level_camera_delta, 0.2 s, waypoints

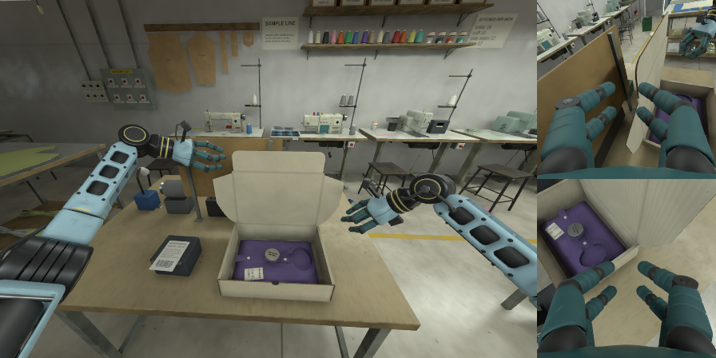R 260 381 433, -48 77 41, 64 -1 77, 27, tips 19 -22 131, 19 22 131, -19 22 131, -19 -22 131. L -163 218 547, 84 37 40, 35 18 -92, 27, tips 19 22 131, 19 -22 131, -19 -21 131, -19 22 131. Base. Camera 581, 0 48 88, 100 0 0

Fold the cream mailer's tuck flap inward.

R528495530504503499499t500501499i500500500m500500500r500500500 L500501500500499499501t500501500i500500500m500500500r500500500
